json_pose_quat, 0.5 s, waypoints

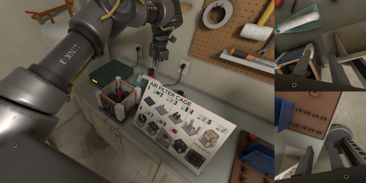R 340 -391 1197, 0 0 -100, -94 -33 0, 30. L 676 174 1192, 0 0 -100, -72 -70 0, 40. Base. Head 25 46. Camera 124 34 1590, 63 29 -72, 42 -91 0
{"right": {"position": [0.340, -0.391, 1.197], "rotation": [0.000, 0.816, -0.579, -0.002], "gripper": 0.030}, "left": {"position": [0.676, 0.174, 1.192], "rotation": [0.000, 0.922, -0.388, -0.001], "gripper": 0.040}, "base": [0.000, 0.000, 0.000], "head": [0.430, 0.801]}

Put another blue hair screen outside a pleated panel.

{"right": {"position": [0.339, -0.392, 1.197]}, "left": {"rotation": [0.000, 0.922, -0.388, 0.000]}, "base": [0.000, 0.000, -0.303], "head": [0.429, 0.803]}
